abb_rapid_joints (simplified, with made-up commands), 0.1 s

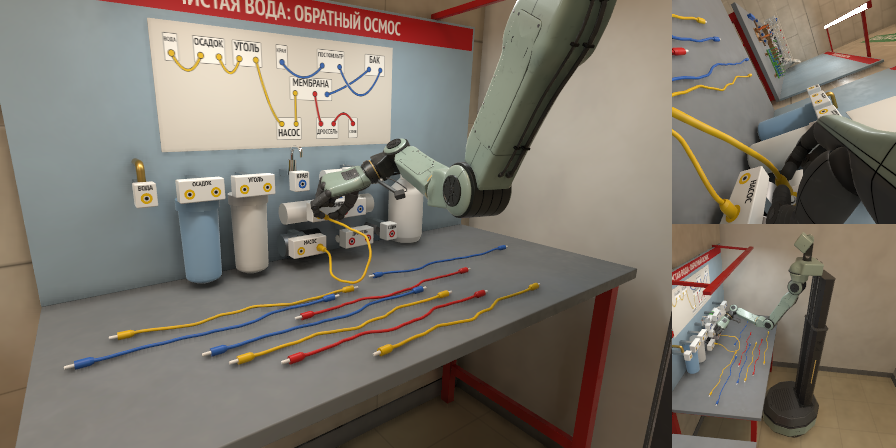R joints 34 23 80 58 -85 -108, 677 -165 152, 57 4 -82, 30 92 26, 2, tips 24 40 129, 24 68 131, 8 54 76, -13 52 67. Torso joints 724. Base. Camera -41 609 396, 64 -73 -24, -76 -65 -1
MoveAbsJ [33.7,22.8,80.3,57.7,-84.9,-107.8], v10, fine, tool0;
g_MoveTo 2.3;
Set_thumb [23.7,39.6,129.0];
Set_index [24.4,68.0,131.2];
Set_middle [8.4,54.0,75.5];
Set_ring [-13.4,51.8,66.9];
Set_torso [723.9];
Set_base [0.0,0.0,0.0];

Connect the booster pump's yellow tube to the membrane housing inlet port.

MoveAbsJ [33.5,23.4,79.2,57.7,-84.4,-108.0], v50, fine, tool0;
g_MoveTo 0.0;
Set_thumb [23.6,46.6,126.0];
Set_index [25.8,61.4,127.7];
Set_middle [8.4,53.5,76.0];
Set_ring [-13.4,51.8,66.8];
Set_base [0.2,0.0,0.0];
